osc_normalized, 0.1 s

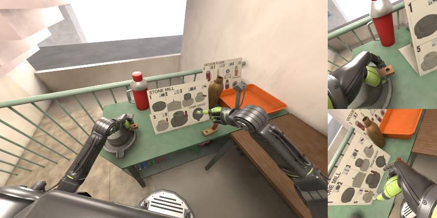R 492 -119 258, 36 76 -55, 61 -63 -48, 60, tips 16 -4 125, 15 100 125, 6 43 74, -10 40 66, -22 39 60. L 444 271 111, 17 -30 -94, -88 -47 -2, 22, tips 16 -27 124, 23 -65 125, 7 -65 125, -10 -43 56, -22 -42 51. Base. Head 10 46. Camera 101 14 658, 68 12 -72, 17 -98 0

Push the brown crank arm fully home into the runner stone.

[0.027, -0.079, -0.068, -0.050, -0.031, 0.000, 0.09, -0.001, 0.019, 0.004, 0.000, -0.021, -0.001, 0.000, 0.000, 0.000, 0.000, 0.000, 0.000, 0.000, 0.000, 0.000, 0.000, 0.000, 0.000, 0.000, 0.000, 0.000, 0.45, -0.001, 0.016, 0.000, -0.001, -0.014, 0.000, 0.004, -0.013, 0.001, 0.000, 0.000, 0.000, 0.000, 0.000, 0.000, 0.000, 0.000, 0.000, 0.000, 0.000]
